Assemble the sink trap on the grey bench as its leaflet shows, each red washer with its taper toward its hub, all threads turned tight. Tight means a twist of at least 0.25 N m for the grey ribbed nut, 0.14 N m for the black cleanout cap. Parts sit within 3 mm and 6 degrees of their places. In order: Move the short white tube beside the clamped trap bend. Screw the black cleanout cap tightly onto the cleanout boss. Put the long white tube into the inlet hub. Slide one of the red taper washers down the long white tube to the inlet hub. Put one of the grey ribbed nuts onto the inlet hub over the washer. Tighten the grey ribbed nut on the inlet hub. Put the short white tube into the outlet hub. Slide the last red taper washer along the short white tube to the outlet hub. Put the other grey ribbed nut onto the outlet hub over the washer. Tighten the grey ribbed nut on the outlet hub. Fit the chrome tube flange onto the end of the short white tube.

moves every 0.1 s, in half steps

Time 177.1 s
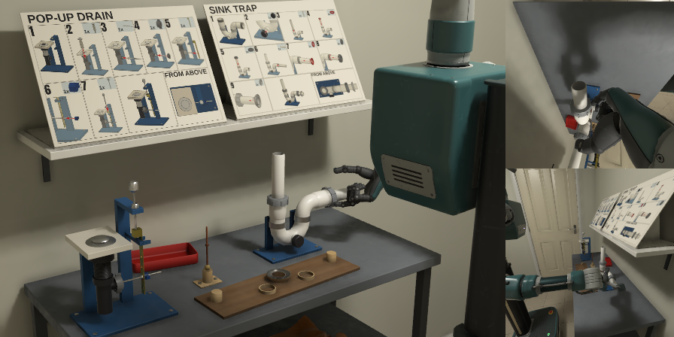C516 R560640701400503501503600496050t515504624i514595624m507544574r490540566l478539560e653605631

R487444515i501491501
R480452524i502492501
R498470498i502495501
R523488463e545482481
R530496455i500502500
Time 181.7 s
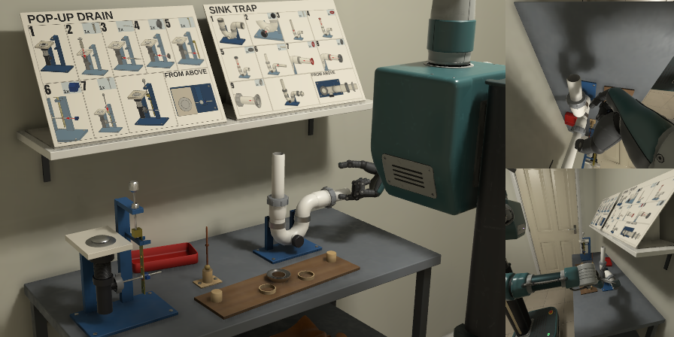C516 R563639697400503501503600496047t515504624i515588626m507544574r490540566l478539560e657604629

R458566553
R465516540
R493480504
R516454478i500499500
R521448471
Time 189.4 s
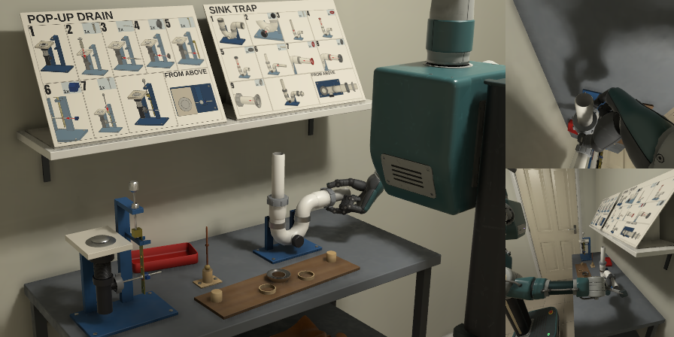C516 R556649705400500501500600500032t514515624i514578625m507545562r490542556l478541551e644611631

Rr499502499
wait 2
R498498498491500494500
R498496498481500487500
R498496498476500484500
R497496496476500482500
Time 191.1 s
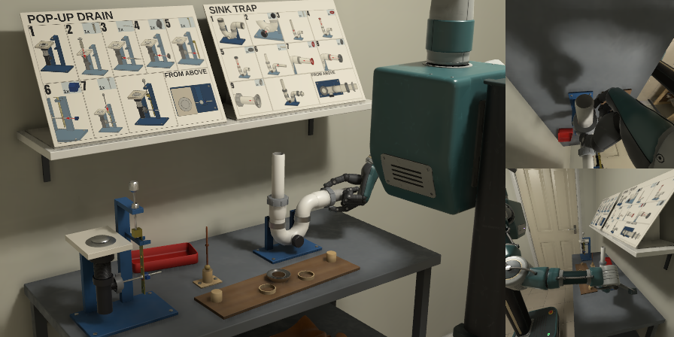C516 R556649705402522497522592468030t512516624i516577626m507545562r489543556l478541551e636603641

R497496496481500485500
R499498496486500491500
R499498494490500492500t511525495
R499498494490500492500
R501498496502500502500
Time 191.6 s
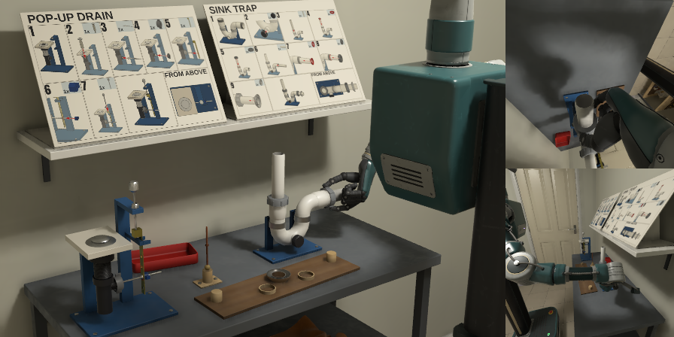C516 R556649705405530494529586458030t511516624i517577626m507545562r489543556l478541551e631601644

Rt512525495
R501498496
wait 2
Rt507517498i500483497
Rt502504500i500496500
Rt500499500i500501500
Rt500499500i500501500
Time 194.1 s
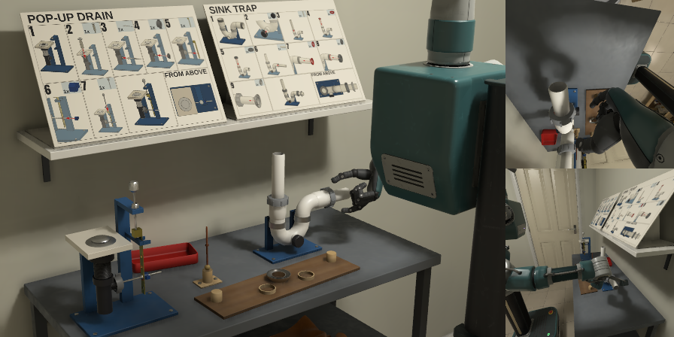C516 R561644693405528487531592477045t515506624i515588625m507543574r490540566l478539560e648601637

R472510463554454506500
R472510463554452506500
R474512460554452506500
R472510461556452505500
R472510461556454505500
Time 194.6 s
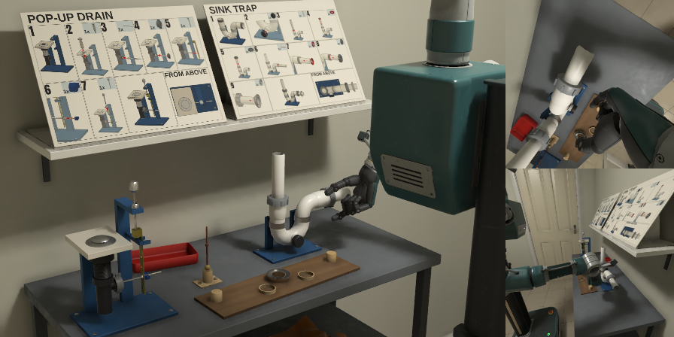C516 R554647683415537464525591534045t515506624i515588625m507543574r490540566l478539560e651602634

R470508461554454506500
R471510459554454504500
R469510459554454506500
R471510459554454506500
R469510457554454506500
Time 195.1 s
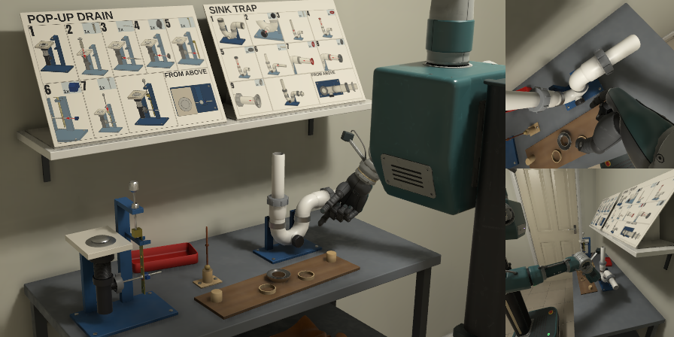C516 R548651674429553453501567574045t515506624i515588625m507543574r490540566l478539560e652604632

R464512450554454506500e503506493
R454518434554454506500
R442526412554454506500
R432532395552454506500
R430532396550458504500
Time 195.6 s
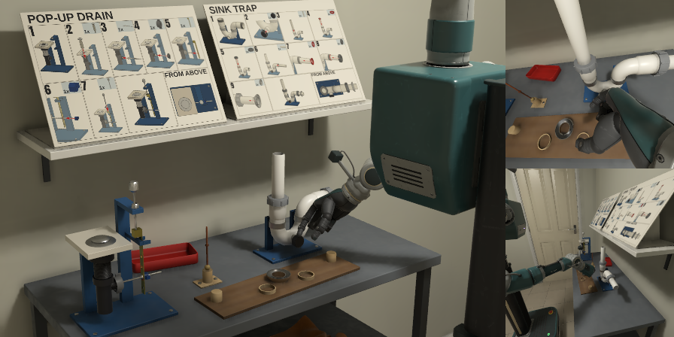C516 R535658656447574458460522589045t515506624i515588625m507543574r490540566l478539560e650610628

R439528408544464504500
R456520433531474504500
R473514456519484502500
R488506480509492502500
hold
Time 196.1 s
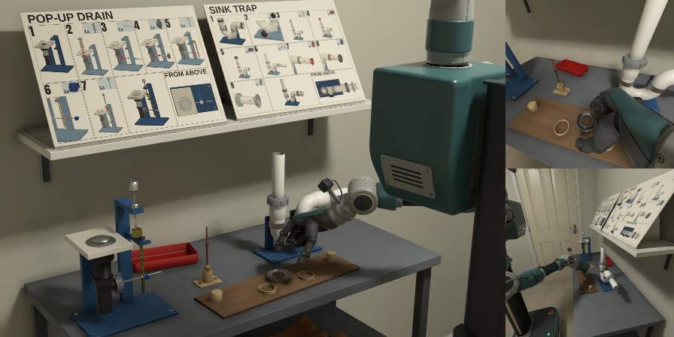C516 R525663641453582467442500582045t515506624i515588625m507543574r490540566l478539560e644618622

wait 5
R502500498
hold
hold
R500498498
hold
hold
R491512504502502500500
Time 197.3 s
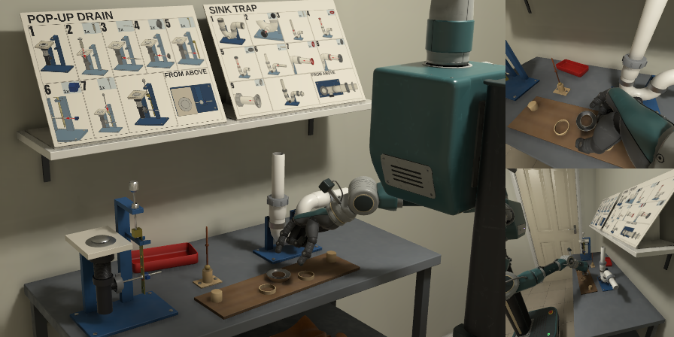C516 R525663641453582467442499581045t515506624i515588625m507543574r490540566l478539560e644618622

R478530514
R473544518500502498500
R477548517
R487546509500502500500
R496540501
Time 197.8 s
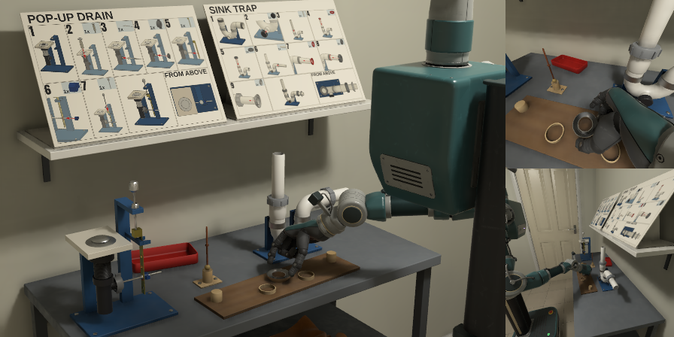C516 R520673645453582467443500582045t515506624i515588625m507543574r490540566l478539560e637622622

R499526496
hold
hold
Rt500501500i500497500
Rt500505500i500494500
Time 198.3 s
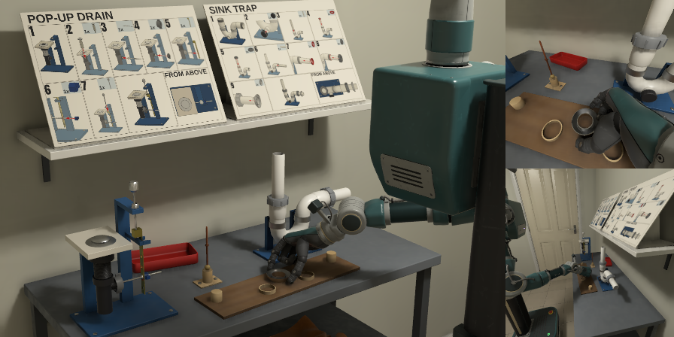C516 R520677645453582468443500582044t515506624i515587625m507543574r490540566l478539560e637623620

R500500498i500494500
Rt500505500i500494500
Rt500504500i500494500
R500498498t500504500
Rt500501500i500498500
Rt501506500i501494500m500500499r500500499l501500499
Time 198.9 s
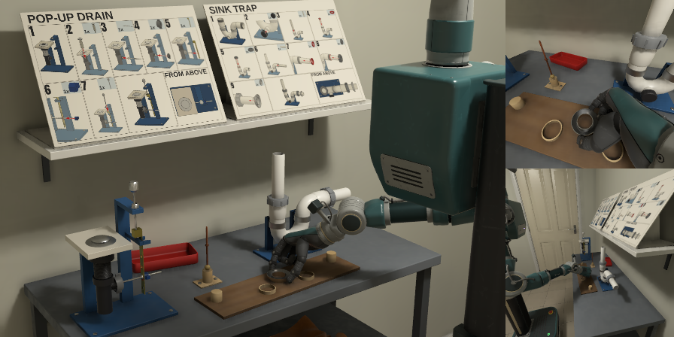C516 R520677645453582468443500582036t515511624i515580625m507543574r490540566l478539560e636623620

Rt501511499i501489499m500500497r500500497l501500497
Rt501513499i501487499
Rt501514498i501486498m500500497r500500497l501500497
Rm500500497r500500497l501500497
Rm500500497
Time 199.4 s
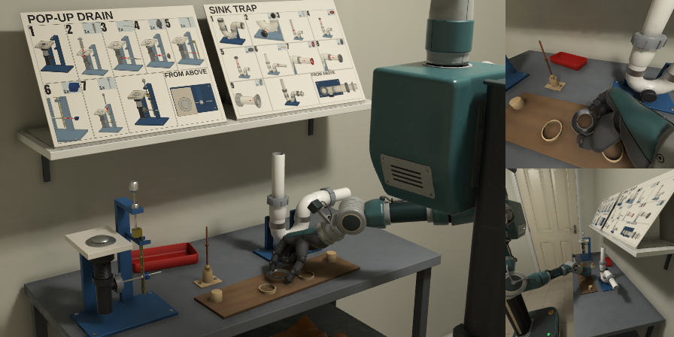C516 R520677645453582468443500582034t515512624i515579625m507544570r490540563l479539556e636623620

Rt500514499m500500497r500500497l500500498
Rm500500497r500500497l500500498
hold
Rm500500497r500501498l500501498
hold
hold
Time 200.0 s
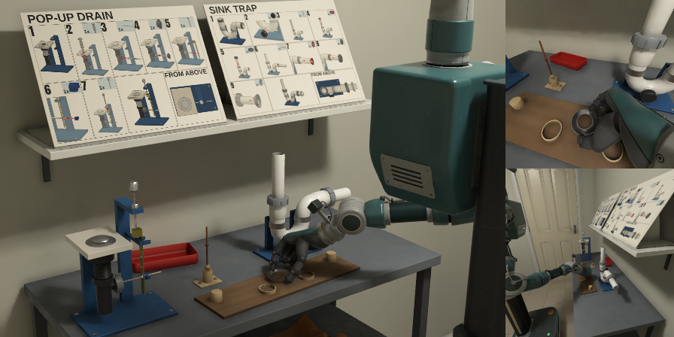C516 R520677645453582468443500582034t515512624i515578625m507544564r491541558l479540552e637623620

R500478498t501513499i501487499m500501498r499501499l500501499
R504456499498502500500t501511499i501489499
R519438513491506504500t501510499i501490499m500501499e529470525
R542438526479512506500r500501499l500501500e549456531
R569454548462522514500t500509499i501491499e567442529
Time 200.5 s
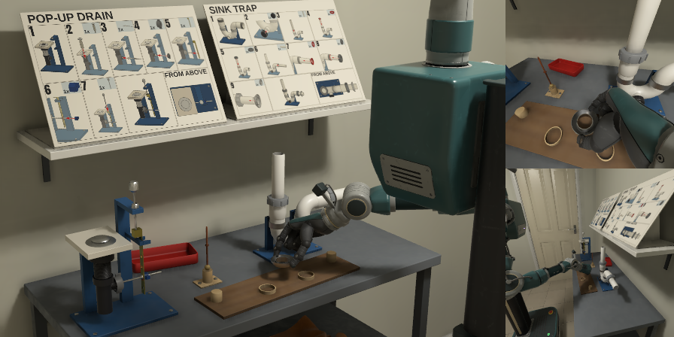C516 R523668647451580466446502584035t515512624i515579625m507545563r490541557l478541551e642618624

R585478559449530518500r500502499e574436524
R591492568445534519500
R587494570445534519500t501508500i501492499m500500501e556440517
R586494573445534519500e544466497
R584494575443536520500r500499501e535490481
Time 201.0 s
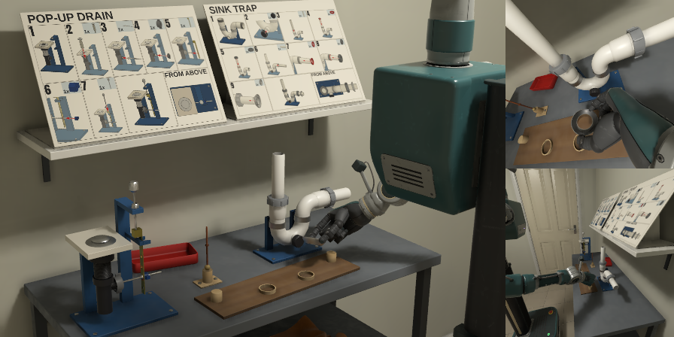C516 R543662663429552453466534588035t515511624i515579625m507545563r490543556l478542551e658604628

R582492575441536522500
R581492578439536522500
R579492578439536522500
R575492579441536522500
R571492582441536522500
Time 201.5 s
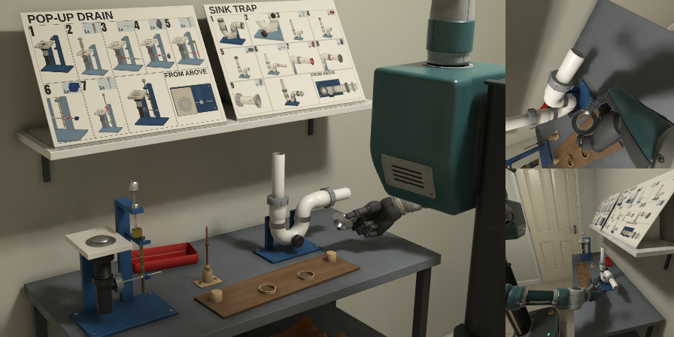C516 R565658686407510464482573566035t515511625i515579625m507545563r490542557l478542551e661606623

R567492582441536522500
R562492577445534519500
R554492569453530518500m500500501l501500501
R541494551464524513500
R525496532475516509500
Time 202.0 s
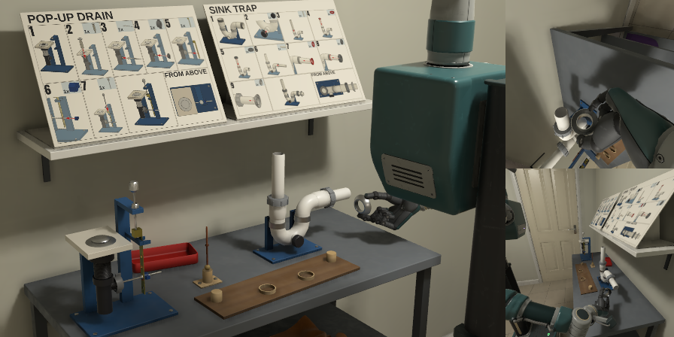C516 R579656704402484491482592535035t515511625i515579625m507545564r490542557l478542552e655607626

R511496514487508505500
hold
R500498498
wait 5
R501496496
hold
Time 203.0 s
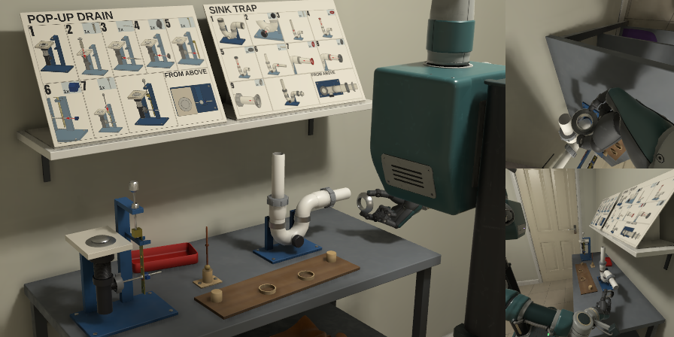C516 R582655708402481497481594528035t515511625i515579625m507545564r490542557l479542552e654607627

hold
R499498496
hold
R491494506
R475486527e467494529
R462478544
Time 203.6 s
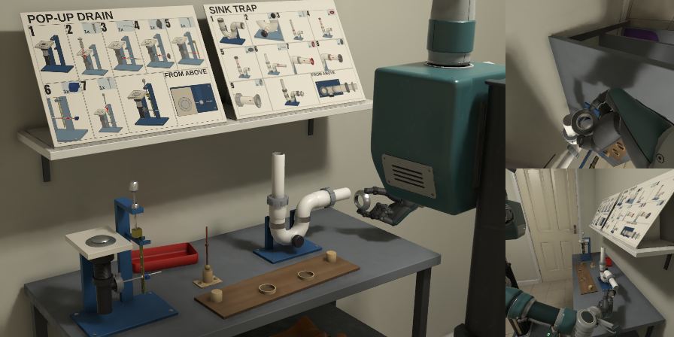C516 R580654710402481497481594528035t515511625i515579625m507545564r490542557l479542552e652607629

R460476547
R466482535
R478488514
R489494498
R491498487
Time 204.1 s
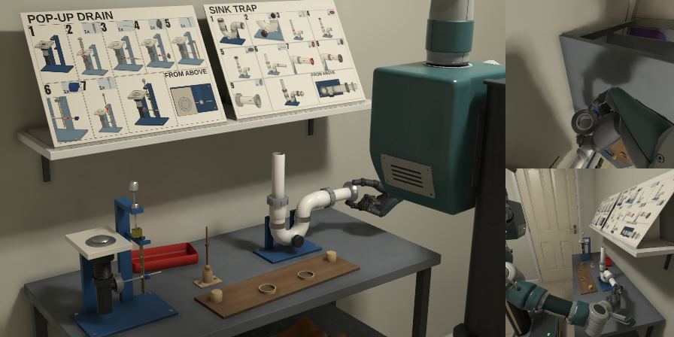C516 R573651717402481497481594528035t515511625i515579625m507545564r490542557l479542552e644606635

R491498487
R487498488
R485496489
R482496483
R480498482
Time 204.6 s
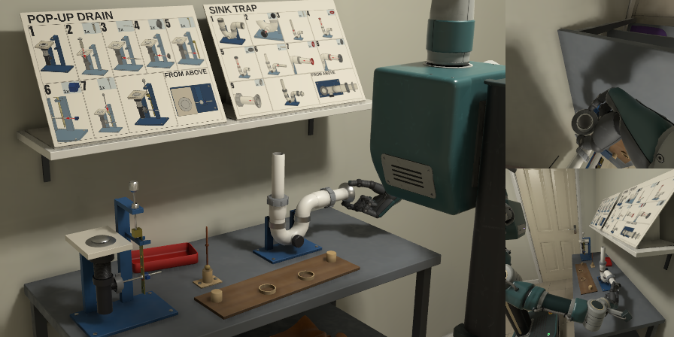C516 R569651715402481497481594528035t515511625i515578625m507545564r490542557l479542552e646607634

R480498484
R483498487
R485498487
R485500489
R490500492
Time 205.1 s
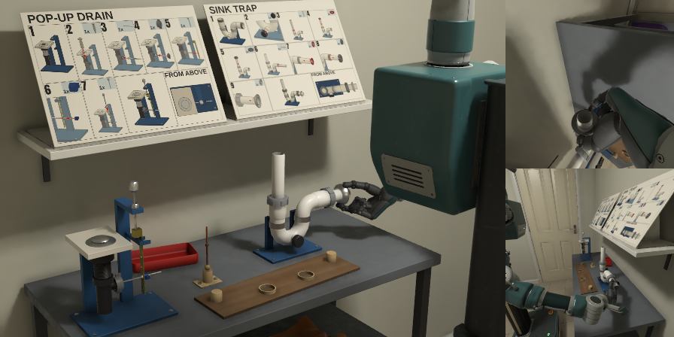C516 R566651712402481497481594528036t515511625i515578625m507545564r490542557l479542552e646608632

hold
R499498496
hold
Rt501511499
Rt501516498i501487498
R497498496t501520497i501483497
Ri502483497m500500499r500501499l500500499
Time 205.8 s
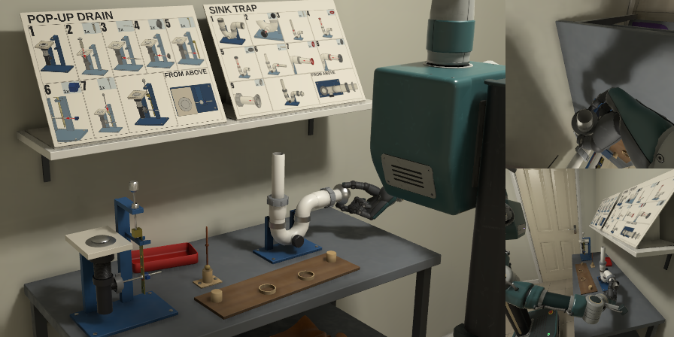C516 R565651712402481497481594528035t515512624i514578625m507545564r490542557l479542552e647608632

Rt501517498i502485498
R499498496t501507500i501494500r500500499
Rt500499500i500501500m500500501r500499501l500500501
Rt500499500i500501500m500500501
Rt500498500i500502500
Rt500498500i500502500
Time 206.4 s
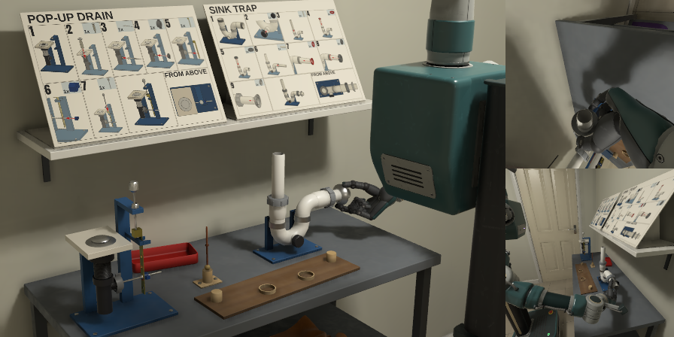C516 R565651712402481497481594528038t515509624i515580625m507545564r490542558l478542552e647608632

Rt500496500i500505500
Rt500494500i500508500m500499505r500500502l500500501
Rt500497500m500499507l501498505
Rm500499507r500498506l500499503
R501498496m500500505l500499502
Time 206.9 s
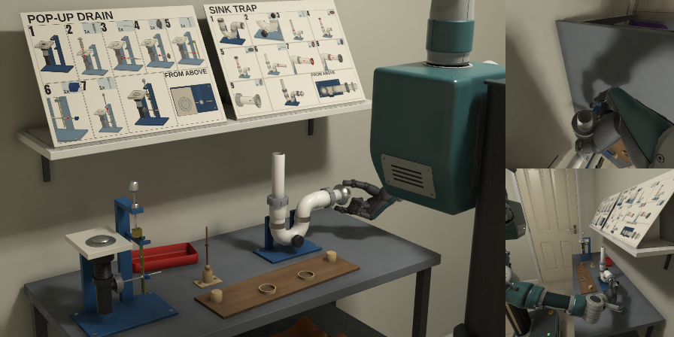C516 R565651712402481497481594528046t515505624i515588625m507543572r490541562l478540556e647608632

R509504482r500499505l500500502
R522510465t500499500i500502500r500500502
R544506444495504495500t500495500i500506500r500500502
R564490430486508491500t500495500l500500501e597454466
R579460425472512483500m500500501l500500501e620396480
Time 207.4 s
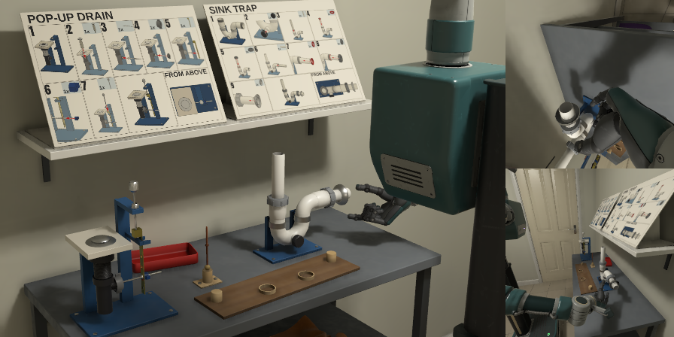C516 R575651701401485502486597522053t515500624i515594625m507544574r490540566l478540558e660604626

R584434430460516475500
R570430443460514473500
R552444455465510478500l501499501
R540454466472508483500
R527464474479506488500e487372535
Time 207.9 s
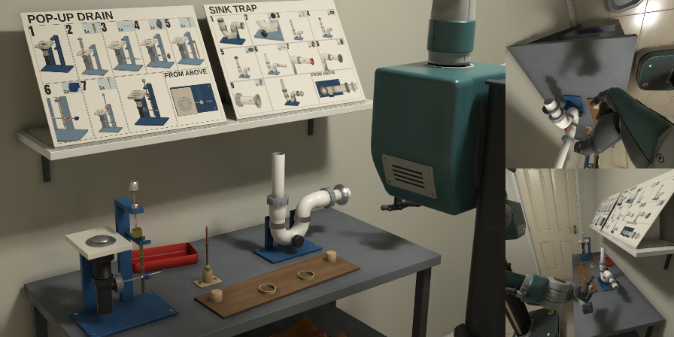C516 R590638689401507515506600493054t515500624i515594625m507544574r490540566l479539559e677564629

R518474480486504491500
R517480484491504494500
R516484489493504495500e505478493
Re507498493
R503498495
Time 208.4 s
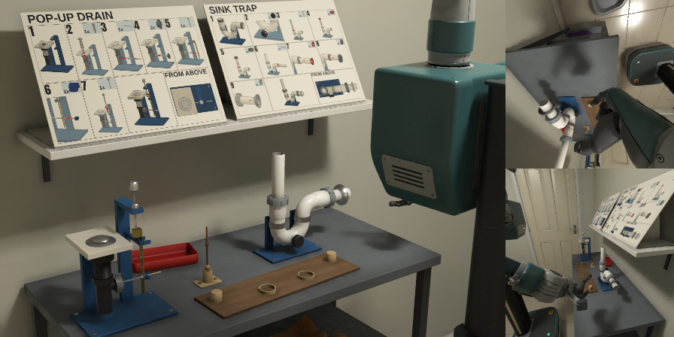C516 R593635687402512517510598486054t515500624i515594625m507544574r490540566l479539559e675549632

hold
hold
hold
hold
hold
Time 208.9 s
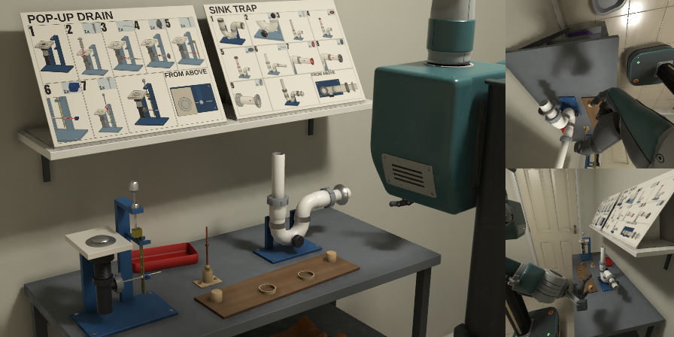C516 R593635687402512517510598486054t515500624i515594625m507544574r490540566l479539559e675549632

hold
hold
hold
hold
hold
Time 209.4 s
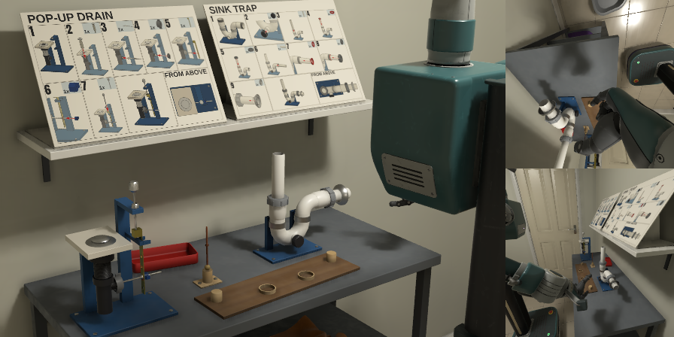C516 R593635687402512517510598486054t515500624i515594625m507544574r490540566l479539559e675549632

done
